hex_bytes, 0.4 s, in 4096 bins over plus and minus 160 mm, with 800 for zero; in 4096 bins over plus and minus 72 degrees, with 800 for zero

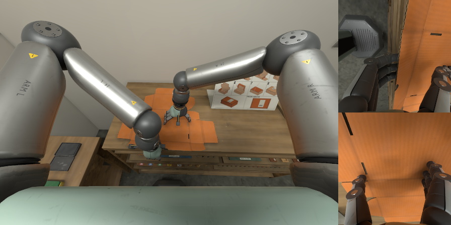R 49 579 380, -1 100 7, -100 -1 1, 126, tips 0 -77 144, 23 77 145, 0 73 147, -23 74 146. L -69 565 187, 0 99 16, 5 -16 99, 74, tips 0 99 130, 23 7 135, 0 7 135, -23 7 135. Base. Head 0 53. Camera 597, 0 80 60, 100 0 0

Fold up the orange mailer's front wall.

80080080080080080013C8008198128007E280980080D80980080080080C97C7218008008007068008008008007DA8128007DE8118007F4808800800800800800
